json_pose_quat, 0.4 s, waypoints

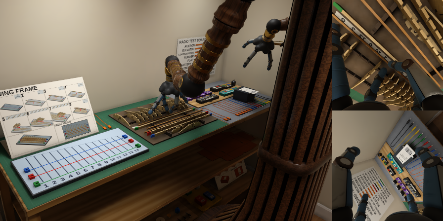R 484 -592 1093, 49 -41 -77, 12 90 -41, 195, tips 0 -110 179, 109 0 179, 0 109 179, -109 0 179. L 638 16 816, 0 0 -100, -100 0 0, 11, tips 0 15 179, 145 0 158, 0 -15 179, -145 0 159. Base. Camera -478 1077 1483, 67 -62 -40, -66 -75 5
{"right": {"position": [0.484, -0.592, 1.093], "rotation": [0.262, 0.000, 0.940, -0.220], "gripper": 0.195, "thumb": [0.000, -0.110, 0.179], "index": [0.109, 0.000, 0.179], "middle": [0.000, 0.109, 0.179], "ring": [-0.109, 0.000, 0.179]}, "left": {"position": [0.638, 0.016, 0.816], "rotation": [0.001, -0.707, 0.707, -0.002], "gripper": 0.011, "thumb": [0.000, 0.015, 0.179], "index": [0.145, 0.000, 0.158], "middle": [0.000, -0.015, 0.179], "ring": [-0.145, 0.000, 0.159]}, "base": [0.000, 0.000, 0.000]}

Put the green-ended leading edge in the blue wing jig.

{"right": {"position": [0.485, -0.593, 1.092]}, "left": {"position": [0.612, -0.015, 0.815], "rotation": [0.001, -0.710, 0.704, -0.001], "gripper": 0.012, "thumb": [0.000, 0.016, 0.179], "index": [0.146, 0.000, 0.157], "ring": [-0.146, 0.000, 0.158]}}
